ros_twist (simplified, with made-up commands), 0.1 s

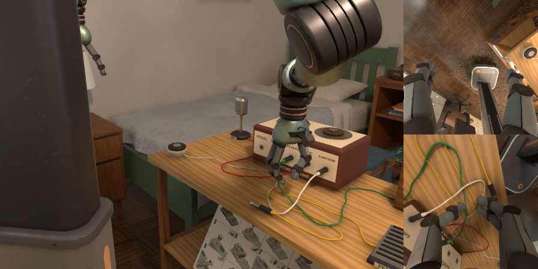R 278 -402 87, 0 0 -100, -47 88 0, 21, tips 0 -20 146, 12 19 146, -12 19 147. L 585 253 276, 0 0 -100, 0 -100 0, 126, tips 0 75 145, 12 -74 147, -12 -74 147. Base. Camera -523 -309 476, 93 14 -34, 14 -99 -1

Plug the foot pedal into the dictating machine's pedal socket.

right_twist: {linear: {x: -0.104, y: 0.117, z: -0.061}, angular: {x: 0.00, y: -0.05, z: 1.27}}
right_gripper: {position: 0.021}
right_thumb: {thumb_x: 0.000, thumb_y: 0.000, thumb_z: 0.000}
right_index: {index_x: 0.000, index_y: 0.000, index_z: 0.000}
right_middle: {middle_x: 0.000, middle_y: 0.000, middle_z: 0.000}
left_twist: {linear: {x: 0.000, y: 0.000, z: 0.000}, angular: {x: 0.00, y: 0.00, z: 0.00}}
left_gripper: {position: 0.126}
left_thumb: {thumb_x: 0.000, thumb_y: 0.000, thumb_z: 0.000}
left_index: {index_x: 0.000, index_y: 0.000, index_z: 0.000}
left_middle: {middle_x: 0.000, middle_y: 0.000, middle_z: 0.000}
cmd_vel: {linear: {x: 0.000, y: 0.000}, angular: {z: 0.00}}
